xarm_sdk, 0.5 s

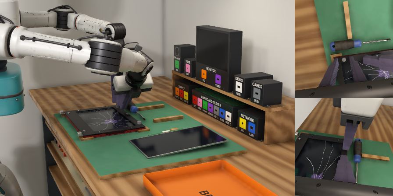R 480 60 53, -7 71 -71, 100 10 0, 0. L 476 133 51, 0 0 -100, 9 -100 0, 36. Base. Camera 112 -1463 489, 28 93 -25, 96 -29 -2
right.set_servo_cartesian([479.7, 59.6, 53.3, -179.9, -45.1, 95.6])
right.set_gripper_position(0)
left.set_servo_cartesian([475.9, 133.4, 50.8, 180.0, 0.2, 5.4])
left.set_gripper_position(240)
base.move(0.0, 0.0, 0.0)

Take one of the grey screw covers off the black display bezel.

right.set_servo_cartesian([479.5, 59.5, 42.2, -180.2, -45.2, 95.7])
right.set_gripper_position(1)
left.set_servo_cartesian([476.2, 133.3, 39.7, 179.9, 0.0, 5.5])
left.set_gripper_position(1)
